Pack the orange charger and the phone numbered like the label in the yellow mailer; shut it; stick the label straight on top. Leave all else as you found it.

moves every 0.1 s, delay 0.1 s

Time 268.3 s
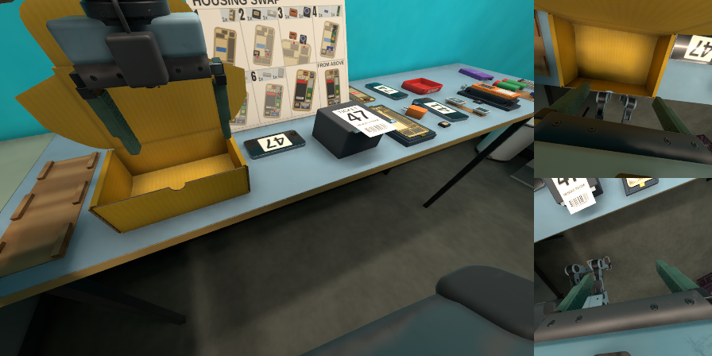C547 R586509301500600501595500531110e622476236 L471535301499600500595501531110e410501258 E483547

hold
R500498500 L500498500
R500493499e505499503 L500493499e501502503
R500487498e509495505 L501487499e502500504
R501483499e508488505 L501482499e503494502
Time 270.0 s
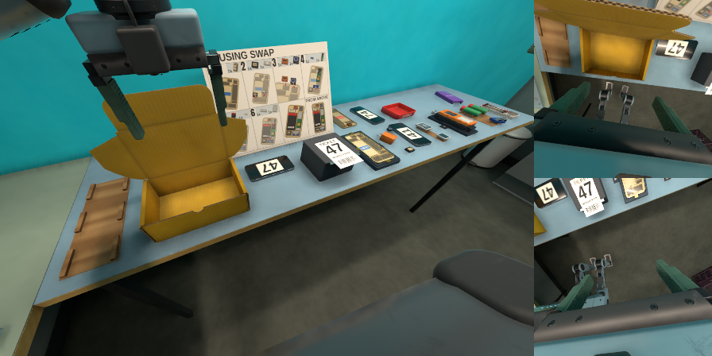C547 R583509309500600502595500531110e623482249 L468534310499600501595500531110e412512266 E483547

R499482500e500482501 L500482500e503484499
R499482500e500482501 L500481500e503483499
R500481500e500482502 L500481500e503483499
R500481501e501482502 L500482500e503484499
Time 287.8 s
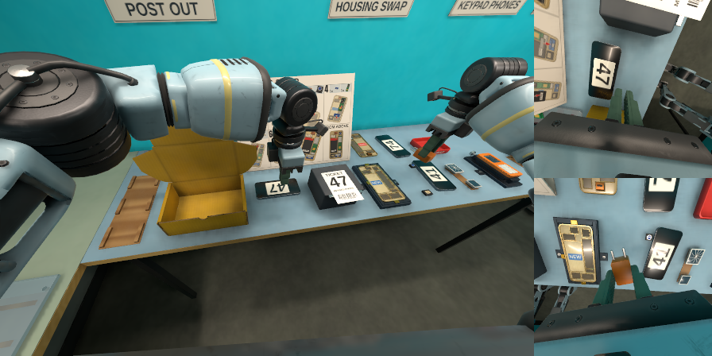C547 R622586358500600500589500545029e615551284 L512589332500600500517500401000e446522292 E497547

L499503503
L499508506500500500540
L498514510500500500540
L497520515500500500540
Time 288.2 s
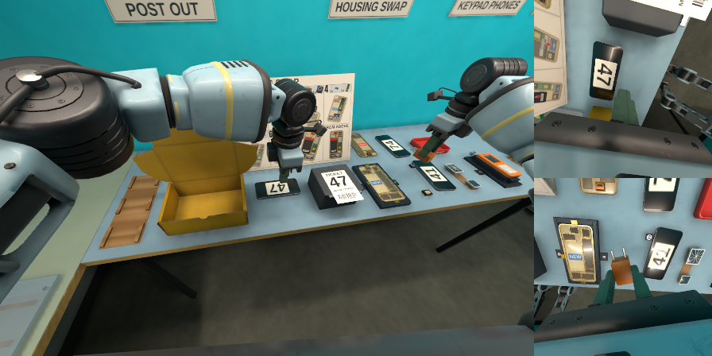C547 R622587358500600500589500545029e615551284 L511590333500600500517500401000e446524293 E497547

L496524518500500500540
L496526519500500500540
L496522517500500500540
L497516513500500500533
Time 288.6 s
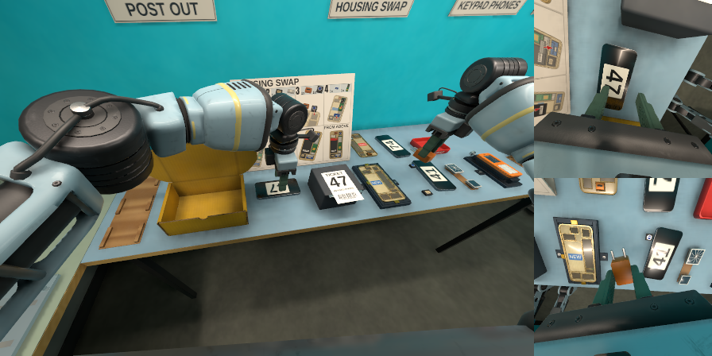C547 R622587358500600500589500545029e615551284 L510602341500600500517500402062e451534294 E497547

L499509507
L499504503
hold
L500501500
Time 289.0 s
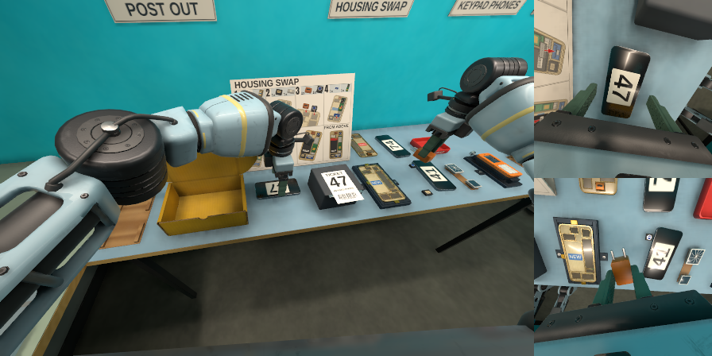C547 R622587358500600500589500545029e615551284 L509605344500600500517500401088e452537293 E497547

hold
hold
L500504500
L501508500
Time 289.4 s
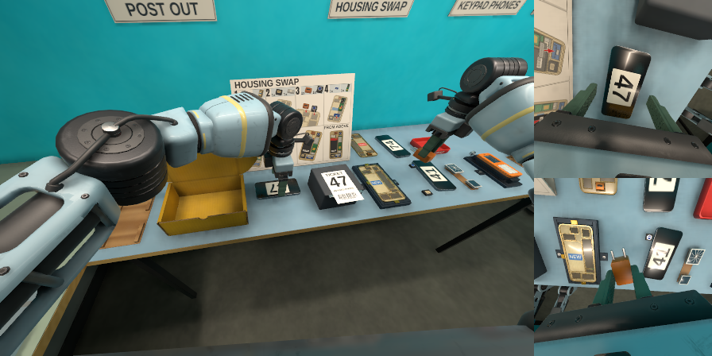C547 R622587358500600500589500545029e615551284 L509605344500600500517500401088e452537293 E497547

L501513500e505505500
L501516501
L500514500
L499510500
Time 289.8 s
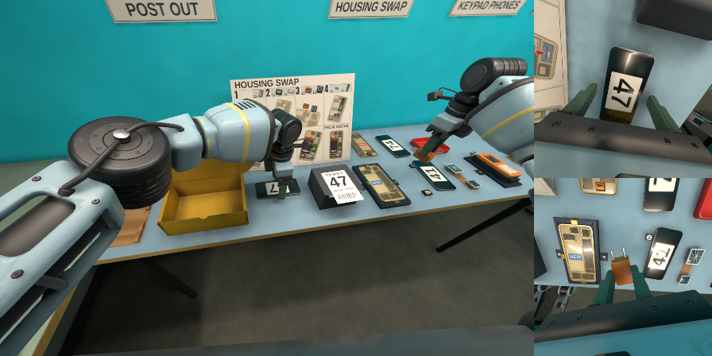C547 R622587358500600500589500545029e615551284 L510611344500600500517500401088e454540293 E497547

hold
L500501500
hold
L500501500500500500460
L500501500500500500460
